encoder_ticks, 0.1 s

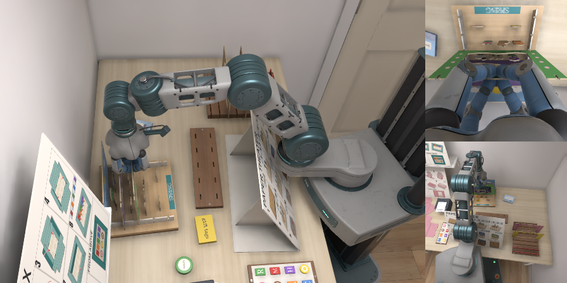R joints 22 -4 34 74 1 74 -49, 643 -201 986, -3 1 -100, 86 51 -2, 3, tips 0 -11 157, 11 0 156, 0 11 157, -11 0 157. Torso joints 589. Base. Camera 776 471 2017, -29 -52 -80, -91 40 7
2299,1999,2430,2889,2057,2893,1487,3,0,-11,157,11,0,156,0,11,157,-11,0,157,589,0,0,2048

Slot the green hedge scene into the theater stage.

2299,1999,2432,2894,2056,2886,1487,0,0,8,146,-15,0,138,-1,-16,139,17,0,138,589,0,0,2048
